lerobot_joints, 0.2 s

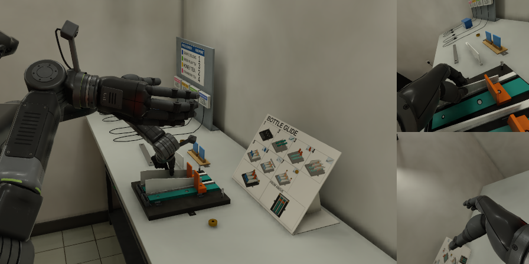R joints 96 58 -44 126 -134 91 -36, 471 -245 547, 83 54 -11, 54 -84 -8, 96, tips 15 -12 123, 21 106 124, 4 106 125, -13 107 122, -28 104 102. L joints 95 42 -116 90 63 -103 162, 501 377 64, 21 21 -96, 29 -95 -14, 0, tips 15 -41 123, 24 -52 124, 6 -52 125, -10 -43 56, -22 -42 51. Torso joints 315. Base. Camera 425 -942 721, 13 93 -35, 99 -13 2
{"right_j1.pos": 96.3, "right_j2.pos": 58.4, "right_j3.pos": -44.1, "right_j4.pos": 126.4, "right_j5.pos": -133.9, "right_j6.pos": 91.3, "right_j7.pos": -36.2, "right_grip.pos": 100, "right_thumb_x.pos": 15.0, "right_thumb_y.pos": -12.0, "right_thumb_z.pos": 123.1, "right_index_x.pos": 21.1, "right_index_y.pos": 105.6, "right_index_z.pos": 124.2, "right_middle_x.pos": 4.0, "right_middle_y.pos": 106.3, "right_middle_z.pos": 125.3, "right_ring_x.pos": -12.5, "right_ring_y.pos": 106.7, "right_ring_z.pos": 121.6, "right_little_x.pos": -28.1, "right_little_y.pos": 104.4, "right_little_z.pos": 102.2, "left_j1.pos": 95.1, "left_j2.pos": 41.5, "left_j3.pos": -115.9, "left_j4.pos": 90.4, "left_j5.pos": 62.8, "left_j6.pos": -103.5, "left_j7.pos": 161.8, "left_grip.pos": 0, "left_thumb_x.pos": 14.6, "left_thumb_y.pos": -40.9, "left_thumb_z.pos": 123.4, "left_index_x.pos": 24.2, "left_index_y.pos": -52.1, "left_index_z.pos": 124.4, "left_middle_x.pos": 6.0, "left_middle_y.pos": -52.2, "left_middle_z.pos": 125.1, "left_ring_x.pos": -10.1, "left_ring_y.pos": -42.7, "left_ring_z.pos": 56.0, "left_little_x.pos": -22.0, "left_little_y.pos": -41.8, "left_little_z.pos": 50.7, "t1.pos": 314.7, "forward.pos": 0.0, "left.pos": 0.0, "turn_left.pos": 0.0}

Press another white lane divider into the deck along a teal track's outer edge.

{"right_j1.pos": 96.3, "right_j2.pos": 58.3, "right_j3.pos": -44.2, "right_j4.pos": 126.4, "right_j5.pos": -134.0, "right_j6.pos": 91.3, "right_j7.pos": -36.2, "right_grip.pos": 100, "right_thumb_x.pos": 14.9, "right_thumb_y.pos": -12.0, "right_thumb_z.pos": 123.1, "right_index_x.pos": 21.1, "right_index_y.pos": 105.6, "right_index_z.pos": 124.3, "right_middle_x.pos": 3.9, "right_middle_y.pos": 106.3, "right_middle_z.pos": 125.3, "right_ring_x.pos": -12.6, "right_ring_y.pos": 106.7, "right_ring_z.pos": 121.6, "right_little_x.pos": -28.2, "right_little_y.pos": 104.3, "right_little_z.pos": 102.2, "left_j1.pos": 94.4, "left_j2.pos": 41.4, "left_j3.pos": -115.9, "left_j4.pos": 90.1, "left_j5.pos": 62.5, "left_j6.pos": -103.0, "left_j7.pos": 162.1, "left_grip.pos": 0, "left_thumb_x.pos": 18.3, "left_thumb_y.pos": -78.3, "left_thumb_z.pos": 100.5, "left_index_x.pos": 18.2, "left_index_y.pos": -32.9, "left_index_z.pos": 113.9, "left_middle_x.pos": 4.1, "left_middle_y.pos": -31.5, "left_middle_z.pos": 111.3, "left_ring_x.pos": -10.5, "left_ring_y.pos": -42.2, "left_ring_z.pos": 56.6, "left_little_x.pos": -21.7, "left_little_y.pos": -41.8, "left_little_z.pos": 50.6, "t1.pos": 314.7, "forward.pos": 0.1, "left.pos": 0.3, "turn_left.pos": 0.0}
